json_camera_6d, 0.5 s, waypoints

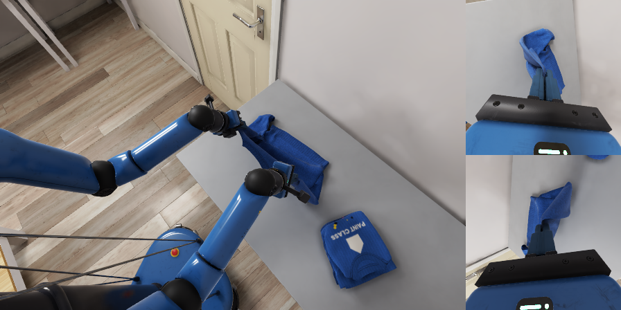R 187 70 836, 54 0 84, -22 96 14, 3. L 30 -103 934, 53 0 85, 80 -34 -50, 7. Base. Camera 985, -9 -43 -90
{"right": {"position": [0.187, 0.070, 0.836], "rotation": [0.813, 0.267, -0.517, -0.224, 0.964, 0.145], "gripper": 0.003}, "left": {"position": [0.030, -0.103, 0.934], "rotation": [-0.285, -0.941, 0.181, 0.797, -0.338, -0.500], "gripper": 0.007}, "base": [0.000, 0.000, 0.000]}

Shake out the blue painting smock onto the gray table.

{"right": {"position": [0.150, 0.120, 0.865], "rotation": [0.777, 0.365, -0.513, -0.274, 0.929, 0.248], "gripper": 0.001}, "left": {"position": [-0.007, -0.052, 0.962], "rotation": [-0.376, -0.900, 0.221, 0.729, -0.435, -0.529], "gripper": 0.006}, "base": [0.000, 0.000, 0.000]}
